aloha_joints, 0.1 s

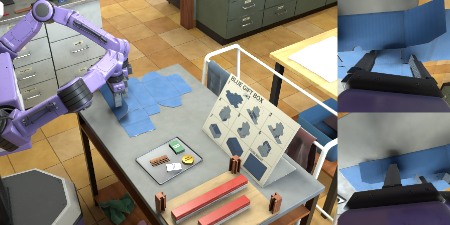R joints 124 20 60 93 -31 -88 81, 491 -50 40, 0 1 -100, -6 100 1, 0. L joints 130 8 39 81 -17 -75 54, 550 76 15, 2 0 -100, 15 99 0, 90. Torso joints 457. Base. Camera 204 -1449 1140, 27 73 -63, 93 -35 -1
[2.265, 0.140, 0.681, 1.413, -0.298, -1.310, 0.934, 0.96, 2.168, 0.341, 1.041, 1.615, -0.544, -1.531, 1.419, 0.00, 0.457, 0.000, 0.000, 0.000]

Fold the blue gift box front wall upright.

[2.214, 0.134, 0.672, 1.407, -0.326, -1.275, 0.900, 0.96, 2.144, 0.329, 1.032, 1.583, -0.554, -1.530, 1.404, 0.00, 0.455, 0.000, 0.000, 0.000]
